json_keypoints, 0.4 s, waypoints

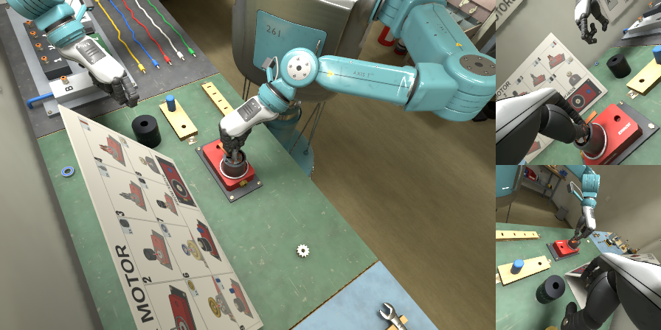R 558 -243 142, 0 0 -100, 17 99 0, 31, tips 16 15 108, 16 79 109, 6 43 74. L 528 19 94, 10 -5 -99, -83 55 -11, 0, tips 16 -40 124, 17 -53 125, 7 -45 63. Base. Camera 879 171 621, -52 -17 -84, -42 91 8
{"right": {"points": [557.7, -243.6, 262.0, 553.6, -268.6, 142.0, 562.3, -217.9, 142.1], "thumb": [15.8, 14.8, 108.2], "index": [15.6, 79.3, 108.5], "middle": [6.1, 43.2, 74.2]}, "left": {"points": [516.9, 25.3, 213.4, 520.0, 24.2, 93.1, 536.6, 13.3, 95.3], "thumb": [15.7, -40.0, 124.5], "index": [16.6, -52.9, 125.5], "middle": [6.7, -44.9, 62.9]}, "base": [0.0, 0.0, 0.000]}

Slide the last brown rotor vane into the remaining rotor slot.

{"right": {"points": [557.7, -243.9, 261.8, 553.4, -270.1, 141.8, 562.5, -217.1, 141.9], "thumb": [15.8, 12.8, 112.2], "index": [14.6, 82.2, 114.5], "middle": [6.2, 43.2, 74.4]}, "left": {"points": [517.1, 25.1, 212.8, 519.9, 24.4, 92.4, 536.8, 13.2, 94.6], "thumb": [17.8, -49.5, 121.3], "index": [18.3, -42.6, 121.6], "middle": [6.6, -44.5, 63.0]}, "base": [0.1, 0.1, 0.000]}
